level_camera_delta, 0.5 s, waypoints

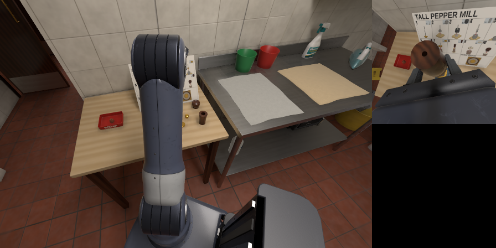R -133 428 728, -45 70 55, 77 0 63, 56. Camera 745, 0 75 66, 100 0 0

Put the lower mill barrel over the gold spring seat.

R494691497500500500490
